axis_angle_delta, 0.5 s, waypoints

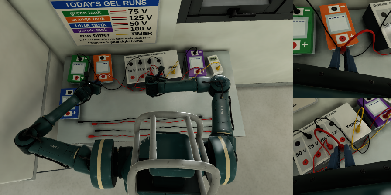R 503 -31 190, 62 -24 -75, -28 -96 7, 12. L 506 333 132, 63 -18 -76, -33 -94 -6, 12. Base. Camera 60 59 1193, 30 -1 -95, -3 -100 0

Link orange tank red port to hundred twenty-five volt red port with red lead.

right position: 1.5 -0.3 -5.3; rotation: 0.43 -0.70 -0.57 6.8; gripper: 0.0
left position: 1.7 -0.4 -1.5; rotation: -0.67 -0.50 0.54 5.8; gripper: 0.0
base: 0.0 0.0 0.0
